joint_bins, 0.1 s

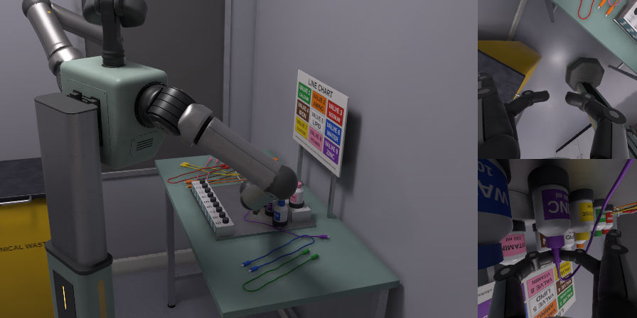R joints 44 50 -96 101 34 -31 -27, 622 -167 116, 89 27 -37, -28 96 3, 6, tips 0 -14 129, 23 84 143, 0 10 131, -23 84 143. L joints -2 124 -7 131 -60 20 -136, 355 429 316, 0 0 -100, 0 -100 0, 23, tips 0 21 129, 23 -100 131, 0 -19 131, -23 -100 131. Torso joints 879. Base. Camera -818 -1281 993, 69 62 -39, 68 -73 3

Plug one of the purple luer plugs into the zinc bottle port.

128 128 128 128 128 128 128 0 128 122 133 128 126 130 128 138 137 128 126 130 128 128 128 128 128 128 128 46 128 128 128 128 128 128 128 128 128 128 128 128 128 128 128 128
